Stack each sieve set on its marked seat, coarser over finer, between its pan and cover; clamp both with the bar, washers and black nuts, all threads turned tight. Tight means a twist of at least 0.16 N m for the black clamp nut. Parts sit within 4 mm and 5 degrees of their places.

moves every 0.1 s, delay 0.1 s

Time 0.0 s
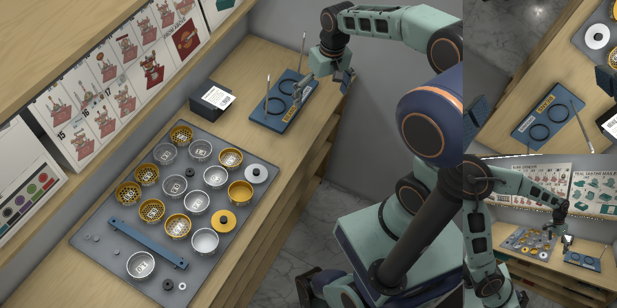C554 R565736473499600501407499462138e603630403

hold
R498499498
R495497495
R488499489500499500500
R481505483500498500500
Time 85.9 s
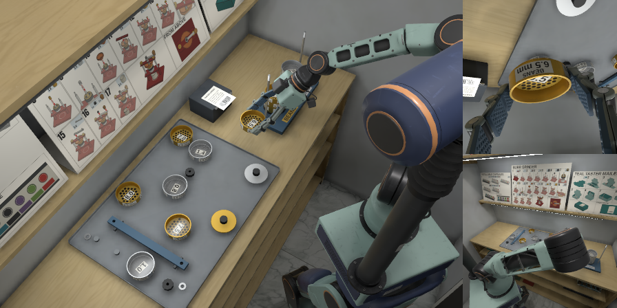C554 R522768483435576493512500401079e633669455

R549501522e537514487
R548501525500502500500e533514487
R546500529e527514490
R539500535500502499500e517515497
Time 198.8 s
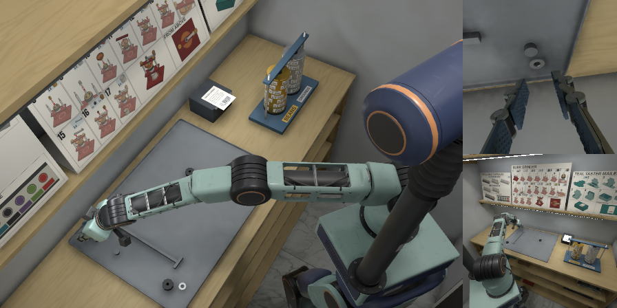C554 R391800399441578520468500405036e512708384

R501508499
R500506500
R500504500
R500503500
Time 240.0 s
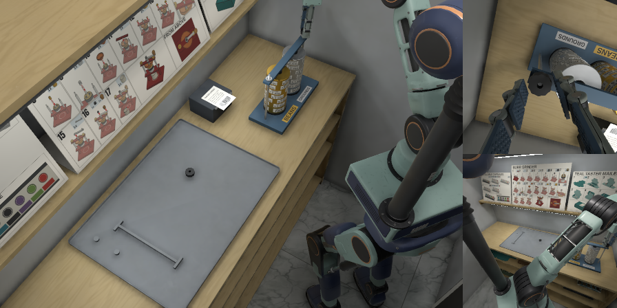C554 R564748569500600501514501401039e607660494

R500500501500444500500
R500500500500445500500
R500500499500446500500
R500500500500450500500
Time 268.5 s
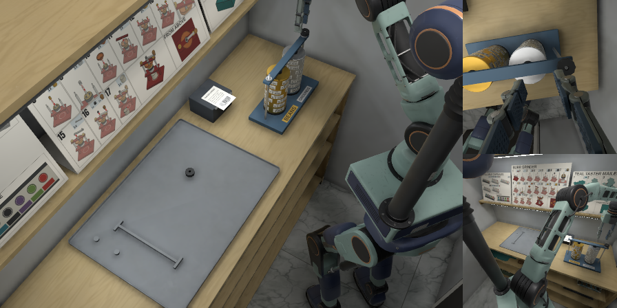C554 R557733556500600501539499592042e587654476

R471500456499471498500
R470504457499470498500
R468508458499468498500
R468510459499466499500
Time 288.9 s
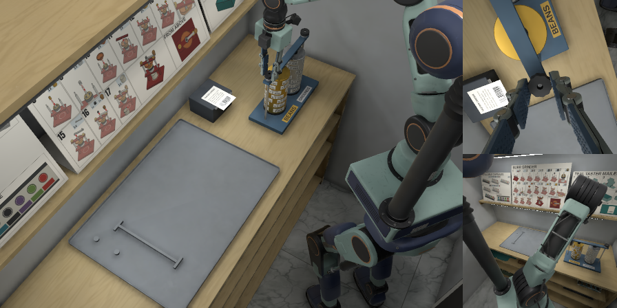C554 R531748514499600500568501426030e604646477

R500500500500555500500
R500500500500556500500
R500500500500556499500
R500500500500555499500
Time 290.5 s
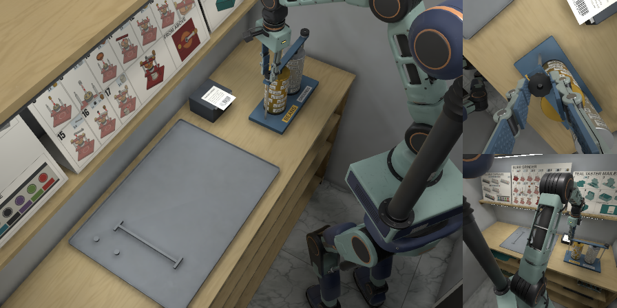C554 R531748514499600500449499586030e590643460

R501499500501556499500
R501499500501553499500
R501499500500549500500
R501498500500536500500
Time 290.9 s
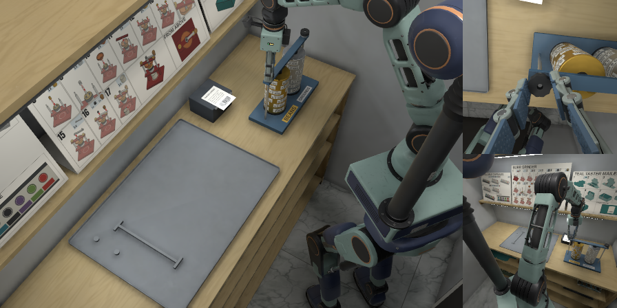C554 R531749514499600500527500596030e587643456

R501498500500517499500
hold
hold
R501498500500499500510
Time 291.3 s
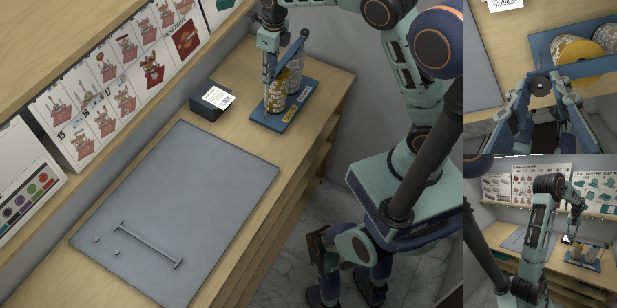C554 R531749514500600500549500587030e585643455

R501498500500499500508
hold
R500501500500500500500
R499501500500497500500
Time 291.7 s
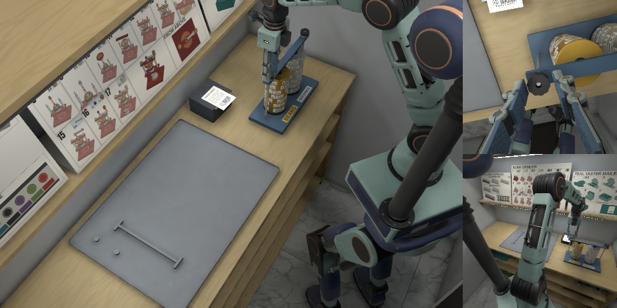C554 R531748514499600500549500587038e585643455

R500500499500482500500
R500500499500466500500
R500500500500454500500
R500500500500448500500
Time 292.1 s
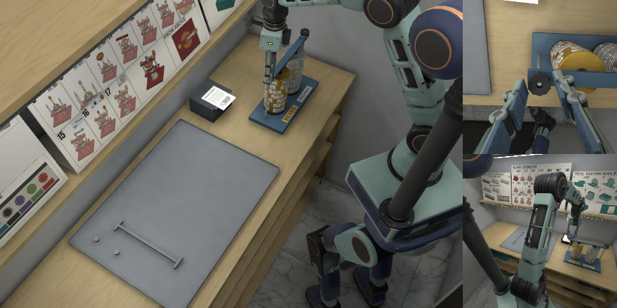C554 R531748514499600500516500599038e586643456

R500500500500445500500
R500500500500444500500
R500501500500444500500
R500501500499445500500
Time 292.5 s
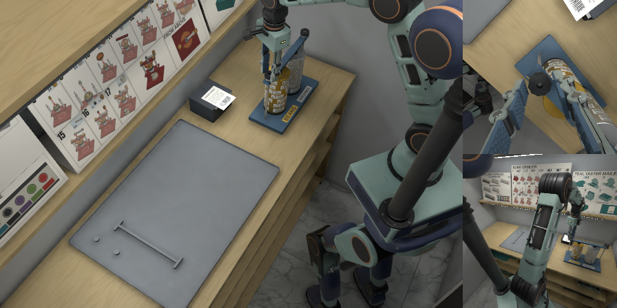C554 R531748514499600501438499578038e590642459

R500500500499445499500
R500500500500444500500
R500500500500444500500
R500499500500445500500
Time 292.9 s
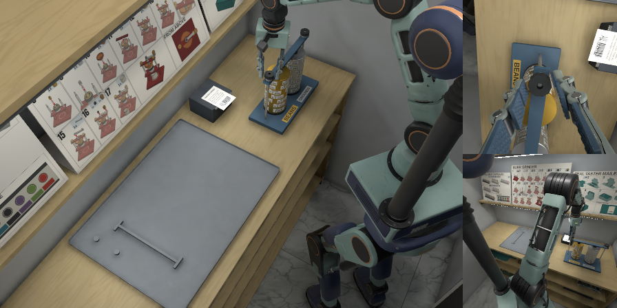C554 R531748514499600501400499506038e593643463

R500500500499445500500e510502512
R500500500499444500500
R500500501500445500500
R500500500500445500500
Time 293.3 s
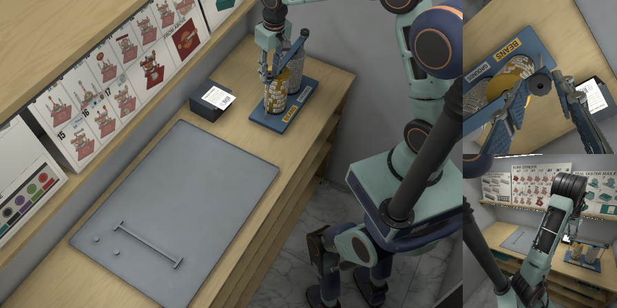C554 R531748514499600500429500430038e597643468

R500501500500445500500
R500501500500444500500
R500500499500445500500
R500500499499444500500
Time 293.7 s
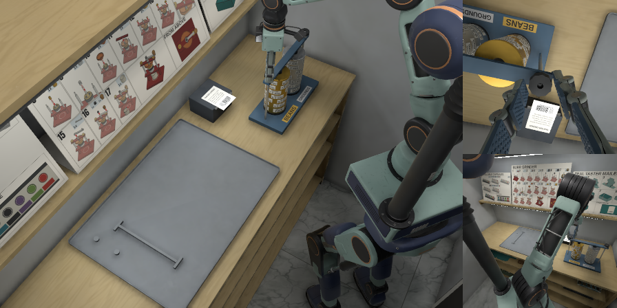C554 R531748514499600501504501400038e600644471

R500500500499444500500
R500500501500445500500
R500500500500444500500
R500500499500445500500
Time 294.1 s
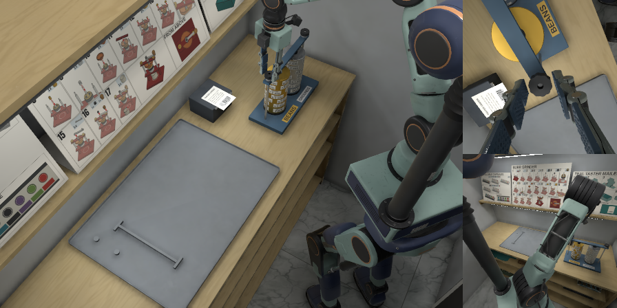C554 R531748514499600500577501436038e603646476

R500500500500445500500e511507515
R500500500500446500500
R500501500500450500500
R499500500500458500500
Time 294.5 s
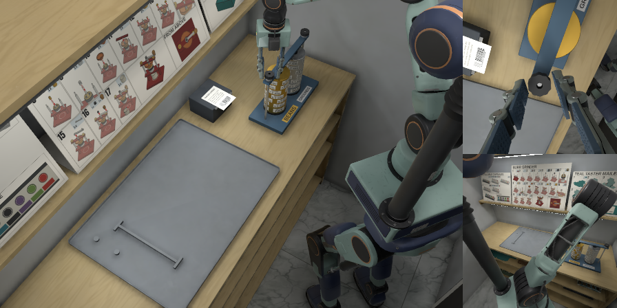C554 R531748514500600501599500512038e608649482

R500500500500475500500
hold
R500500500
R500500500500500500487
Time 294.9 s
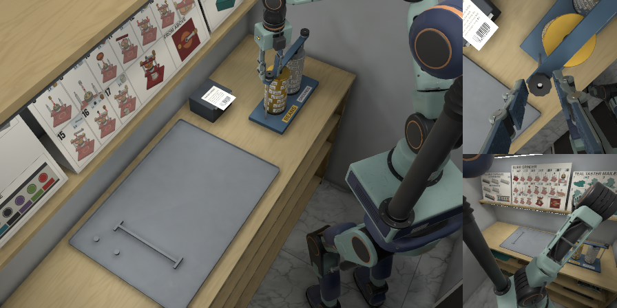C554 R531748514500600501591500542038e609651485

R500500500
hold
hold
hold
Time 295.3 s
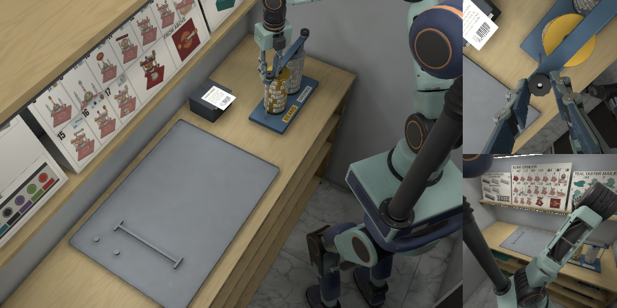C554 R531748514500600501591500542030e609651485

hold
R500500500500503500500
R500500500500518500500
R500500500500534500500
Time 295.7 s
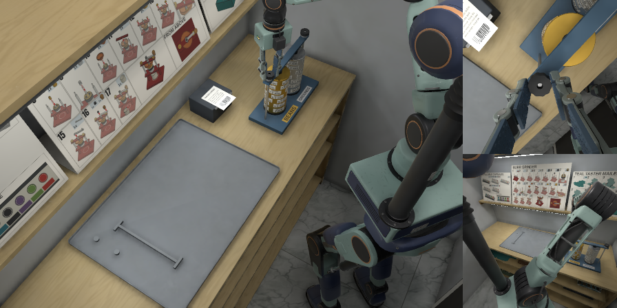C554 R531748514500600501593500538030e609651485

R500500500500546500500
R500500500500553500500
R500500500500555500500
R500500500500555500500
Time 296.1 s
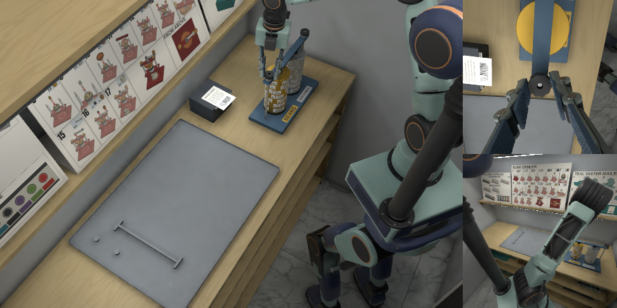C554 R531748514499600500595501468030e606648480

R500500500500556500500
R500500500500555500500
R500500500500555500500
R500500500500556499500
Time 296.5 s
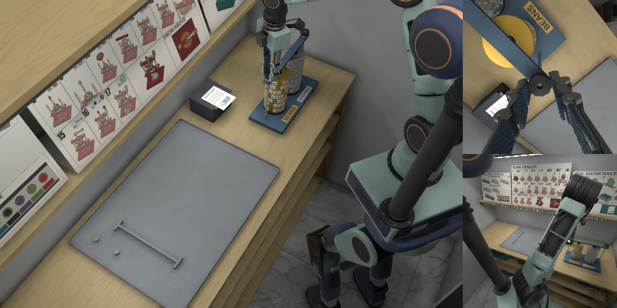C554 R531748514499600500540500408030e602645475

R500500500500556499500
R500500500501555500500
R500499500501556500500
R500499500500555500500
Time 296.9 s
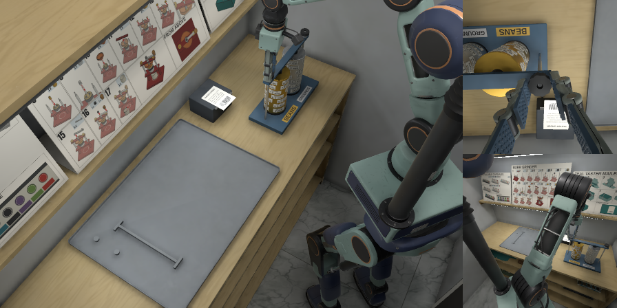C554 R531748514499600500458500409030e599644470

R500499500500555499500
R500499500500556499500
R500499500501556500500e495499493
R500499500501556500500
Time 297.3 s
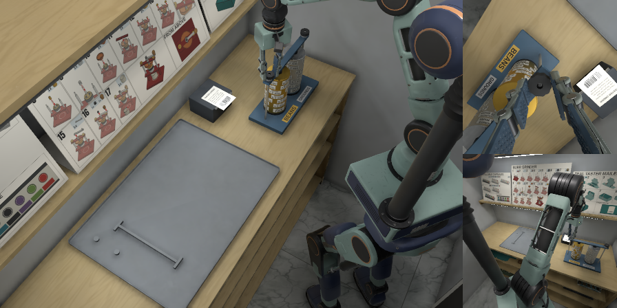C554 R531748514499600500405499470030e595643466

R500499500500556500500
R500499500500556500500
R501499500501556500500
R501499500501555500500
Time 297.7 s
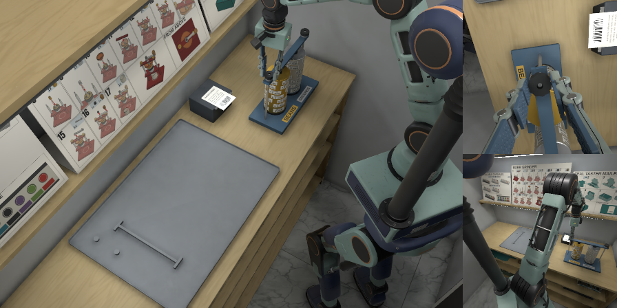C554 R531748514499600500414499551030e592643463

R501499500500555500500
R501499500500556500500
R501499500501555500500
R501499500501555499500
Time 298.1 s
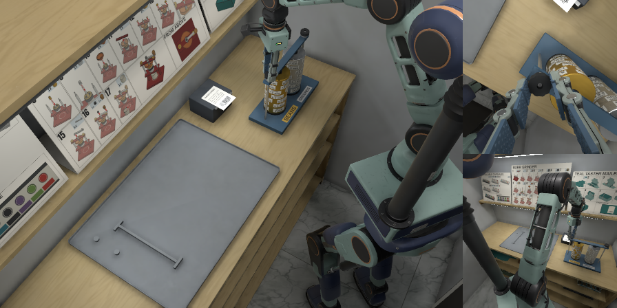C554 R531748514499600500480500598030e589643459

R501499500500550499500
R501498500500542500500
R501498500501525500500
hold
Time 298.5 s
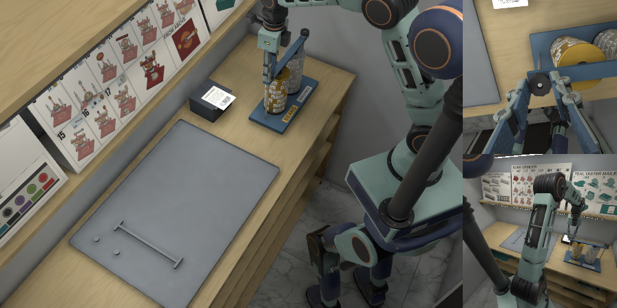C554 R531749514499600500546500589030e586643455

hold
hold
R501498500500500500510
R501498500500500500508
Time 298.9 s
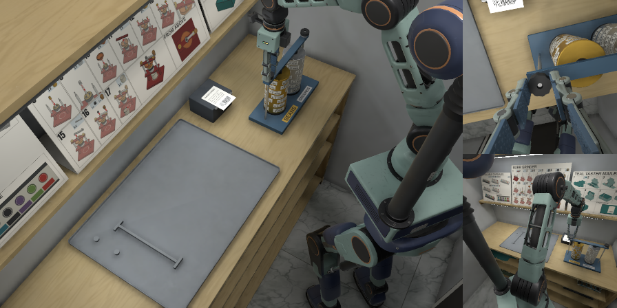C554 R531749514499600500549500587030e585643455

R500499500
hold
R499501500500490499500
R500501500500473500500
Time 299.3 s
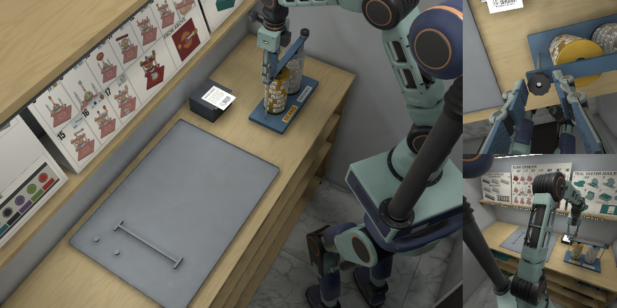C554 R531748514499600500548500588038e586643455

R500500500500459500500
R500500500500450500500
R500500500500446500500
R500500500499445500500
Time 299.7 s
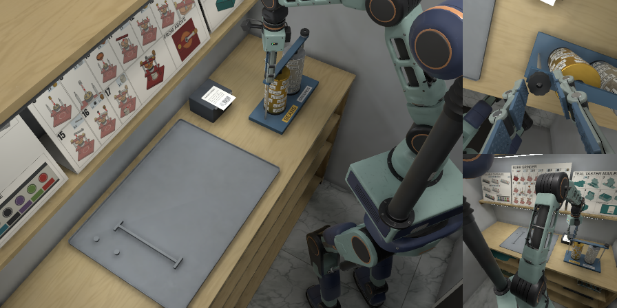C554 R531748514499600501485499599038e588643457

R500500500499445500500
R500500500500444500500
R500500500500444500500
R500500500500444500500
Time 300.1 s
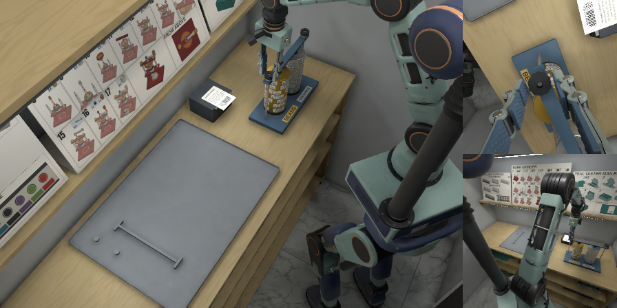C554 R531748514499600501417499556038e591642461

R500501500500445500500
R500500500500445500500
R500500500499445500500
R500500500499444499500
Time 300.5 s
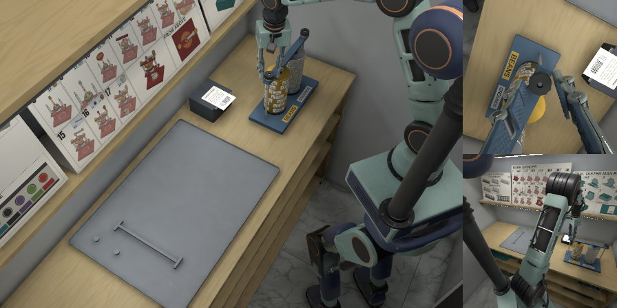C554 R531748514499600501403499475038e594643464

R500500500500445500500
R500500500500444500500e510502512
R500500500500444500500
R500500500500444500500
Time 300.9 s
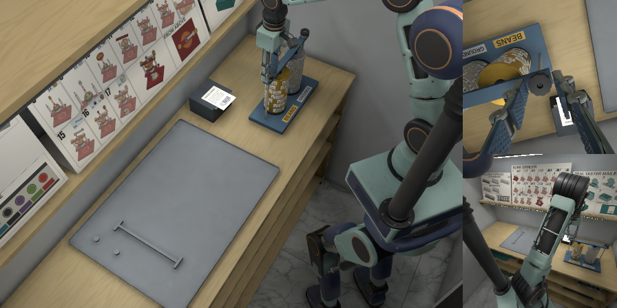C554 R531748514500600501454500411038e598643469

R500500499500445500500
R500500500500445500500
R500501500499444500500
R500500500499445500500
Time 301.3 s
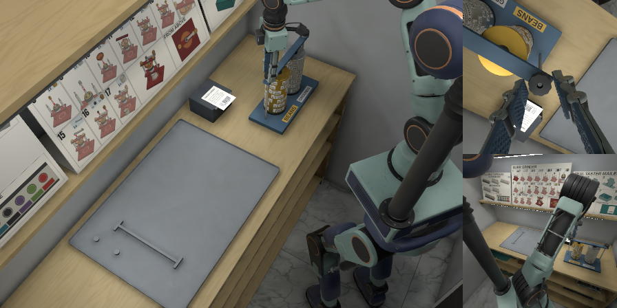C554 R531748514499600501535501406038e601645473

R500500500500445500500
R500500500500445500500
R500500500500444500500
R500500501500444500500
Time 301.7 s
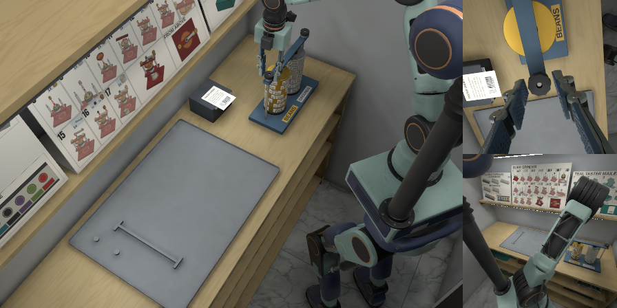C554 R531748514500600500593500463038e605647478

R500500500500448500500
R499500500500453500500
R500500500500466500500
R500500500500485500500
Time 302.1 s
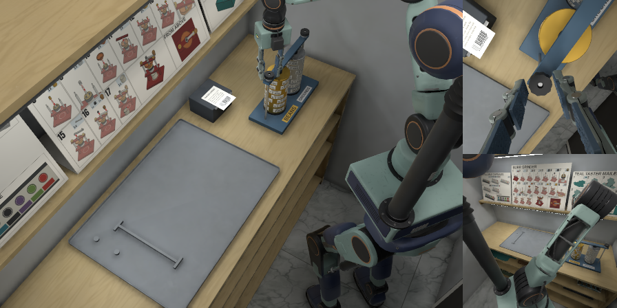C554 R531748514500600500594500535038e608650483

hold
R500500500500500500500
R500500500500500500487
hold
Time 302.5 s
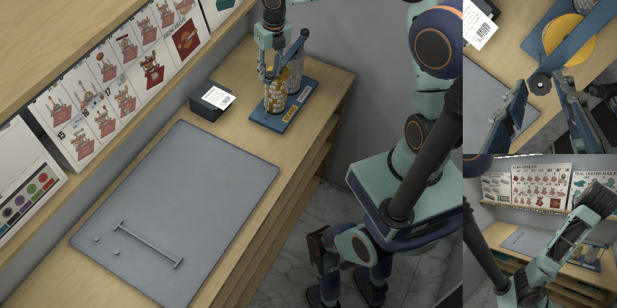C554 R531748514500600501591500542038e609650484

hold
hold
hold
hold
R500500500500509500500
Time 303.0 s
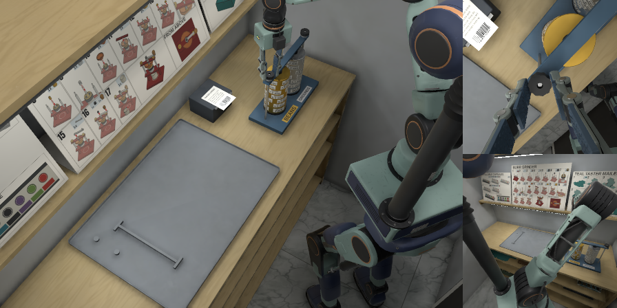C554 R531748514500600501591500542031e609650484

R500500500500526500500e499498496
R500500500500541500500
R500500500500550500500
R500500500500554500500
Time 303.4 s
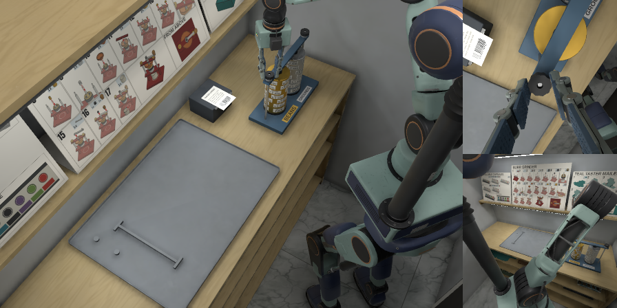C554 R531748514500600500600500508031e608649483

R500500500500555500500
R500500500501556500500
R500500500501556500500
R500500500500555500500
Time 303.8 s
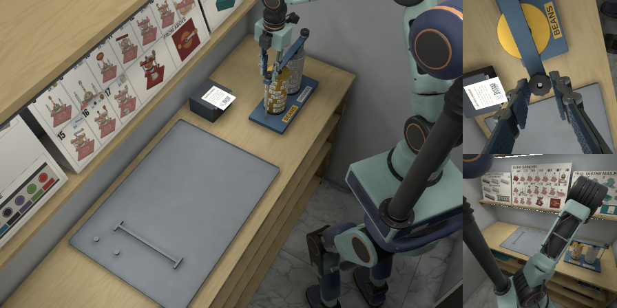C554 R531748514499600500573501432031e604646477

R500500500500556500500
R500500500500556500500
R500500500500556500500
R500500500500556499500
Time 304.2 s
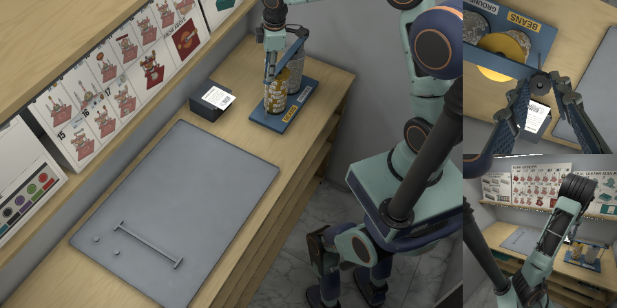C554 R531748514499600500499500400031e600644472

R500500500500555499500
R500500500501555500500
R500500500501555500500
R500500500500556500500
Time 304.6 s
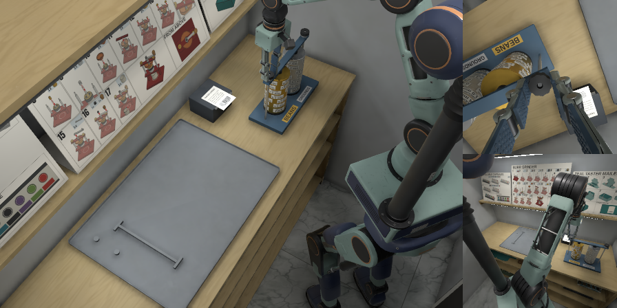C554 R531748514499600500425499434031e596643467

R500500501500556500500
R500500501501555499500
R500500501501556499500
R500500501500556500500
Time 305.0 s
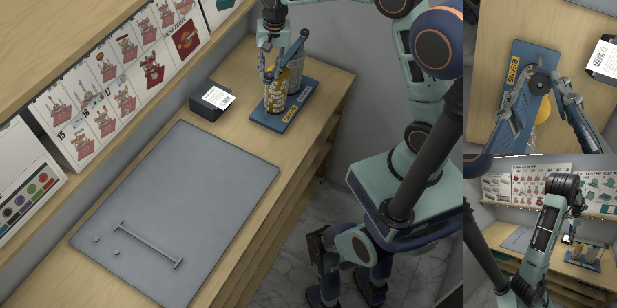C554 R531748514499600500401499511031e593643463

R501500501500555500500e495499494
R501499500501556500500
R501499500501556500500
R501499501500555499500
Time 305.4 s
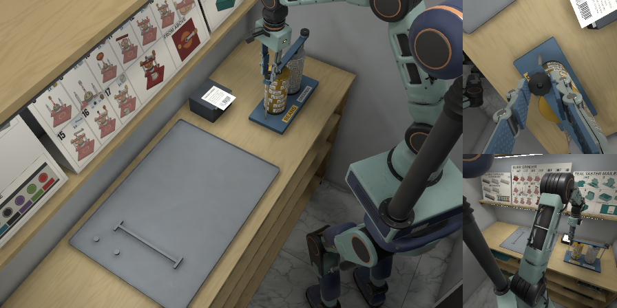C554 R531748514499600500443499582031e590642460

R501499501500555499500
R501499500501553500500
R501499500501548500500
R501499500501534500500
